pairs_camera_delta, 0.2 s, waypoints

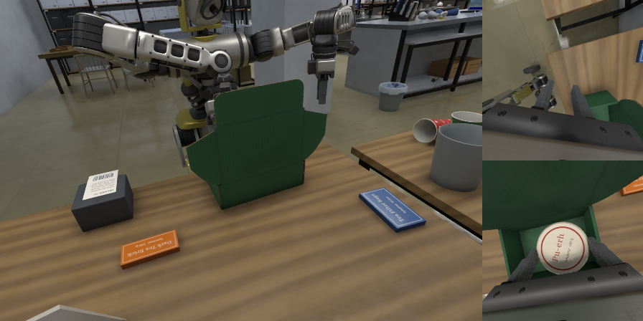R -13 -46 692, 22 97 12, -93 24 -27, 95. L 251 -197 810, 9 85 52, -14 53 -84, 35. Base. Camera 448, -8 -86 -51

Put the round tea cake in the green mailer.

R: position x=+32 y=+19 z=+23 rotation rx=+0.1 ry=+0.7 rz=+0.5 grip=-8 | L: position x=+0 y=+0 z=+0 rotation rx=+0.0 ry=+0.0 rz=+0.1 | base forward=+1 left=+0 turn_left=+0.0
